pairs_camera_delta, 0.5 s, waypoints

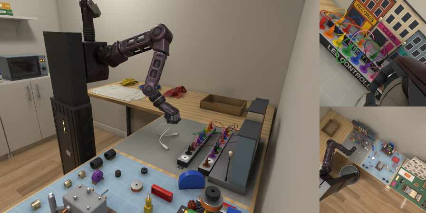R 67 87 920, 13 95 28, 89 1 -46, 0, tips 15 32 90, 17 42 91, 6 38 53, -8 36 47, -18 35 43. Base. Camera 490, 3 -94 -35

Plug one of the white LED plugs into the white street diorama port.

position x=+24 y=+39 z=+50 rotation rx=+3.2 ry=-0.1 rz=+6.7 thumb thumb_x=+0 thumb_y=+8 thumb_z=-5 index index_x=+1 index_y=-8 index_z=-6 middle middle_x=+0 middle_y=+0 middle_z=+0 ring ring_x=+0 ring_y=-1 ring_z=+1 little little_x=+0 little_y=+0 little_z=+0 | base forward=+0 left=+0 turn_left=+0.0
